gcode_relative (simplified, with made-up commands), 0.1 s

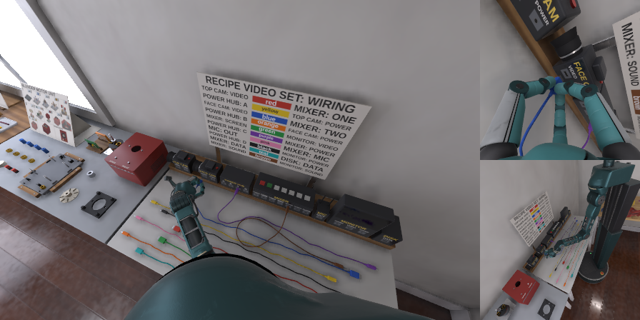R 606 23 81, 68 -51 -52, -32 -85 42, 8, tips 0 -17 152, -1 -1 145, -16 9 152. Base. Head -18 50. Camera 104 -23 794, 61 -20 -76, -30 -95 0

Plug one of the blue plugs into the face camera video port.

G91 G1 X0.0 Y0.0 Z0.0 A0.0 B0.0 C0.0 S0.0
